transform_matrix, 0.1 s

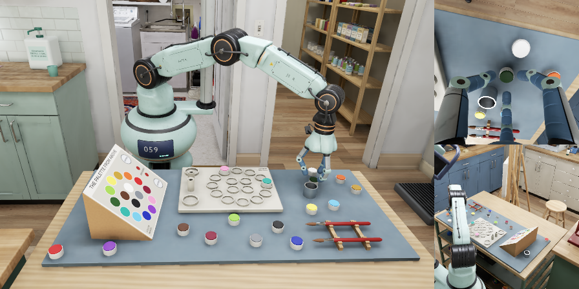R 378 552 55, 1 0 -100, 35 94 0, 44, tips 0 -30 147, 26 15 147, -26 15 146. Base. Camera 1221 167 591, -89 7 -45, 6 100 3
matrix: -0.937 0.348 0.005 0.378 0.348 0.937 0.002 0.552 -0.004 0.003 -1.000 0.055; gripper: 0.044; thumb: 0.000 -0.030 0.147; index: 0.026 0.015 0.147; middle: -0.026 0.015 0.146
base: 0.000 0.000 0.000

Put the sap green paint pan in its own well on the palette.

matrix: -0.935 0.355 0.005 0.378 0.355 0.935 0.001 0.551 -0.004 0.002 -1.000 0.041; thumb: 0.000 -0.030 0.146
